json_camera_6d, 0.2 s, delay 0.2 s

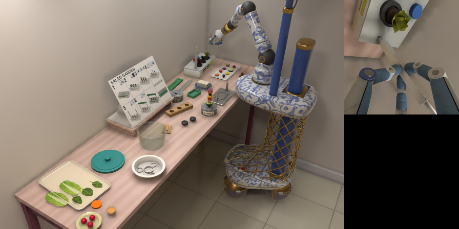R 313 -578 2759, -56 38 73, -66 -74 -12, 11, tips 0 -10 144, 13 7 145, -13 7 145. Base. Camera 2074, 0 -84 -55
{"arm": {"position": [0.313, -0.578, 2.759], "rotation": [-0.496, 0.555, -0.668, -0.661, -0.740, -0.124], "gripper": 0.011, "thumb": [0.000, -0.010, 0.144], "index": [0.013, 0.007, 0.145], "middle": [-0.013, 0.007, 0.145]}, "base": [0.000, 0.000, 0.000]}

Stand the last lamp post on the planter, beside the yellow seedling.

{"arm": {"position": [0.312, -0.576, 2.760], "rotation": [-0.476, 0.536, -0.697, -0.770, -0.636, 0.037], "gripper": 0.000, "thumb": [0.000, -0.006, 0.142], "index": [-0.003, 0.002, 0.137], "middle": [0.003, 0.001, 0.136]}, "base": [0.000, 0.000, 0.000]}
